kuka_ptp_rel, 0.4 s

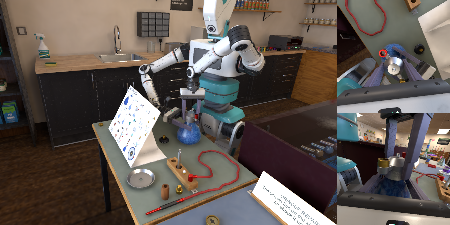R joints 58 36 -106 94 -5 38 -129, 301 75 101, -25 96 -14, 97 26 0, 85. L joints 122 11 -127 124 -77 50 -28, 307 55 144, 0 0 -100, 81 -58 0, 66. Torso joints 381. Base. Camera 1171 797 687, -62 -66 -42, -74 67 3

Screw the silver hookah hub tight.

R: GRIP(80.9)
L: PTP_REL {A1 -0.24, A2 0.02, A3 0.25, A4 -0.37, A5 0.46, A6 0.55, A7 -2.24}
L: GRIP(83.8)
